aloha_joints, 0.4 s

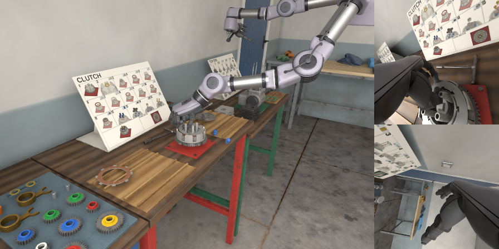R joints 71 -4 17 104 97 -152, 643 -365 338, -59 -67 -45, 68 -71 16, 96, tips 15 -12 123, 26 105 124, 5 106 125, -16 106 122, -40 102 103. L joints 14 32 59 11 -39 30, 521 614 73, 9 5 -100, -82 -57 -10, 3, tips 15 -32 109, 22 -56 110, 5 -45 63, -12 -43 56, -28 -41 50. Torso joints 599. Base. Camera 16 1377 492, 48 -78 -40, -85 -53 2
[0.249, 0.552, 1.037, 0.195, -0.673, 0.531, 0.03, 0.015, -0.032, 0.109, 0.022, -0.056, 0.110, 0.005, -0.045, 0.063, -0.012, -0.043, 0.056, -0.028, -0.041, 0.050, 1.247, -0.068, 0.295, 1.816, 1.686, -2.654, 1.00, 0.015, -0.012, 0.123, 0.026, 0.105, 0.124, 0.005, 0.106, 0.125, -0.016, 0.106, 0.122, -0.040, 0.102, 0.103, 0.599, 0.000, 0.000, 0.000]

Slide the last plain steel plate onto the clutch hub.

[0.248, 0.553, 1.037, 0.197, -0.673, 0.530, 0.07, 0.015, -0.030, 0.109, 0.022, -0.058, 0.110, 0.005, -0.045, 0.063, -0.012, -0.043, 0.056, -0.028, -0.041, 0.050, 1.249, -0.068, 0.291, 1.816, 1.686, -2.652, 1.00, 0.015, -0.012, 0.123, 0.026, 0.105, 0.124, 0.005, 0.106, 0.125, -0.016, 0.106, 0.122, -0.040, 0.102, 0.103, 0.599, 0.000, 0.000, 0.000]
